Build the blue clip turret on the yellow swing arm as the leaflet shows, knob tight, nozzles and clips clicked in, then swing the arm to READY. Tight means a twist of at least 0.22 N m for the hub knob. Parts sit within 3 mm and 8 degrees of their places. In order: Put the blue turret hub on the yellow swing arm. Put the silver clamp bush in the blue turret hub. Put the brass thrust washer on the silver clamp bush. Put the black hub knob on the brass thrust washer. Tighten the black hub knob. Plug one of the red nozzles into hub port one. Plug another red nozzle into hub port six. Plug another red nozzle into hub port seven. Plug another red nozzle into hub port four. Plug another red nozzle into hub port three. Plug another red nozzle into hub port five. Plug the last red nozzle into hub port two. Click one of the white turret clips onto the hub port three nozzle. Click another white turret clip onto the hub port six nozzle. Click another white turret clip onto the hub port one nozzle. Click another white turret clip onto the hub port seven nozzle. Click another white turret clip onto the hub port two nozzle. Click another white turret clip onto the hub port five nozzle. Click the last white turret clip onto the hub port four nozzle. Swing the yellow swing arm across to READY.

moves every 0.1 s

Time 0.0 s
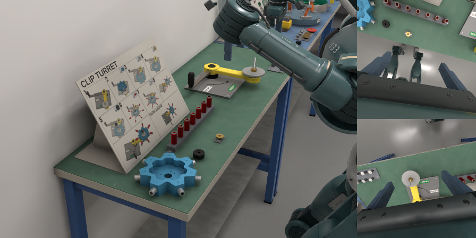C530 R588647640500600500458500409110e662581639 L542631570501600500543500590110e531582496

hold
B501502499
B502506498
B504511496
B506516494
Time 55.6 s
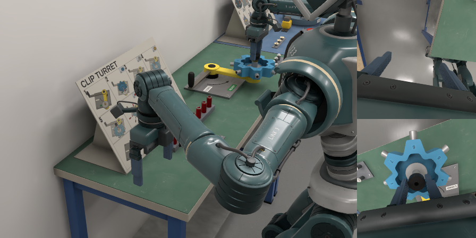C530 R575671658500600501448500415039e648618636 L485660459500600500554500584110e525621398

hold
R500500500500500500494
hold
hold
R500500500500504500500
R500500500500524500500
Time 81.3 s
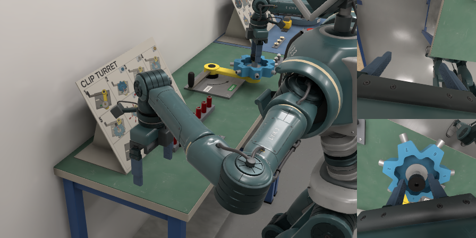C530 R576672658500600501512501401051e648618636 L485660459500600500554500584110e525621398

R499497499
R500494500
R499487499501498502500
R497478498502495505500
R493477494503487509504
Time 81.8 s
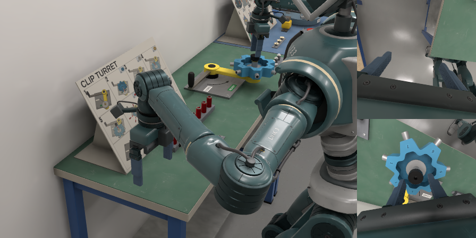C530 R575665657494600503518504402051e650618636 L485660459500600500554500584110e525621398

R489485490503476514500
R486493487505468517500
R486498485506466518500
R486499485508466518500
R486500485509467518500
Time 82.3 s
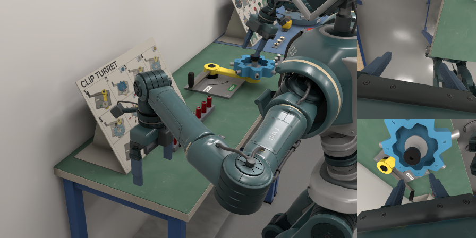C530 R567662649462593500566527430055e660617632 L485660459500600500554500584110e525621398

R485501484511468518500
R485503483513469519500
R485503482515470519500
R484503481516471519500e511504493 Le501500500
R483505479518472519500
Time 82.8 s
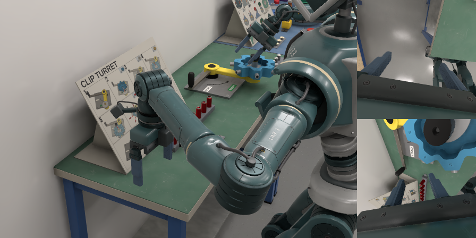C530 R559664639434575491575565486055e668618627 L485660459500600500554500584110e526621398

R483505479520474519500
R483506479522476519500
R483507478523478519500
R483507478524481518500
R483508479526483517500
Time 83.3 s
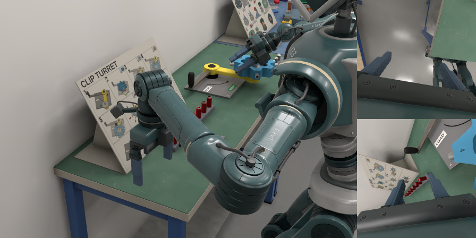C530 R550667626416552486542580543055e669619626 L485660459500600500554500584110e525621398

R484509479527485516500
R484509480528487514500
R487508483525490512500
R491505489518494508500
R493504492514496505500
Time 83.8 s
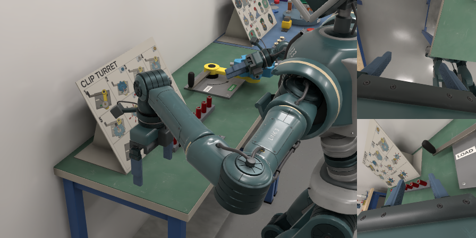C530 R543671618408536487513560579055e663621630 L485660459500600500554500584110e525621398

R494504492513497504500e491501505 Le500499500
R492507490517497505500
R488511487526495506500
R485513485531493505500
R484518483532493503500
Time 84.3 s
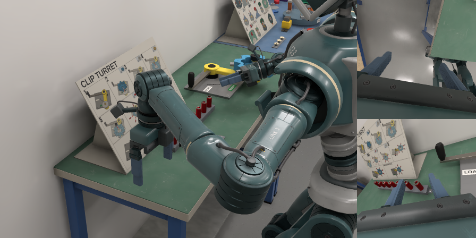C530 R537676611405530493500522598055e654624634 L485660459500600500554500584110e525621398

R485519486527494502500
R489517491517495500500
R493512496508497499500
hold
hold
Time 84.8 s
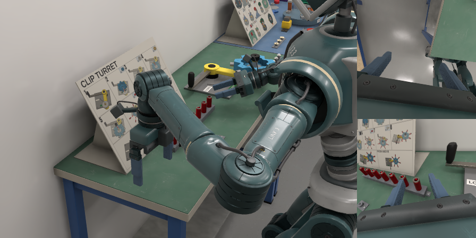C530 R533683607405531495495500600055e644627637 L485660459500600500554500584110e525621398

hold
R495505497500500500476
R489510495
R487514496
R488516499
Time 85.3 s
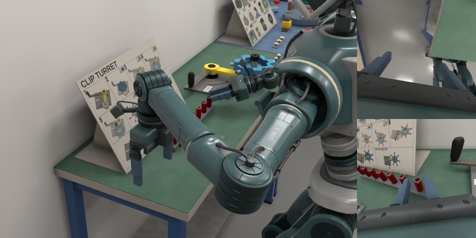C530 R528687606405531495495500600031e639630638 L485660459500600500554500584110e525621398

R491513500
R494508500e488503501
R498504500
hold
hold
R500500500500500500469
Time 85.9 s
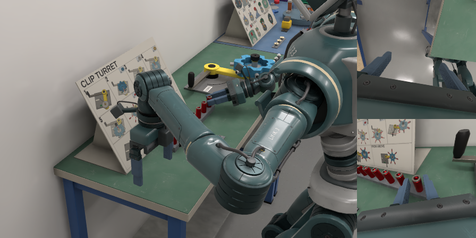C530 R526691606405531495495500600031e634632638 L485660459500600500554500584110e525621398

hold
hold
hold
R500500500
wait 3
R500496500
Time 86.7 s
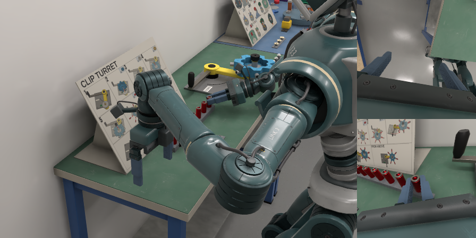C530 R526691606405531495495500600018e634632638 L485660459500600500554500584110e525621398

R500490500
R502479502498501500500
R506469506494502501500
R515463517483504500500
R524461526473505498500
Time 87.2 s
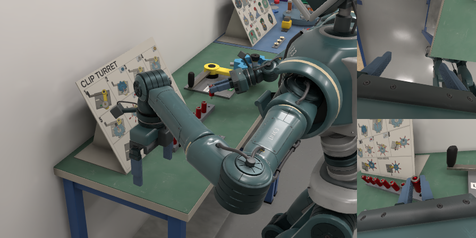C530 R529678610405530494498513599018e644626637 L485660459500600500554500584110e525621398

R531463533468508496500
R534467537466510495500
R535470540466511496500
R536474541467513497500
R538478541468513496500
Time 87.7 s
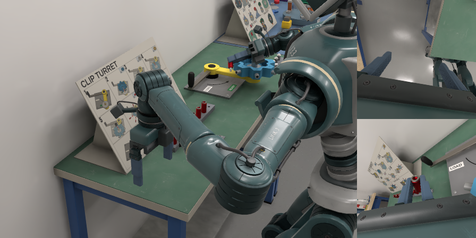C530 R548661630407535491519567572018e670618626 L485660459500600500554500584110e525621398

R539481543467513496500
R539484544466513496500
R539488544466513496500
R540493545468514496500
R540496545473515497500
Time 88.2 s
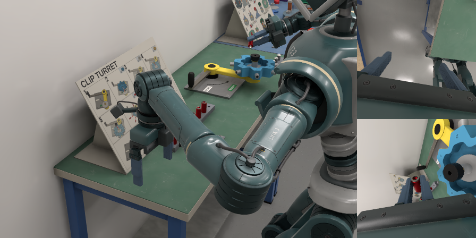C530 R569654655408539491538592512018e679613618 L485660459500600500554500584110e525621398

R541501546481515498500e505499495
R540507547489515499500
R537514544494515497500
R533521538496513495500
R522521525497508495500
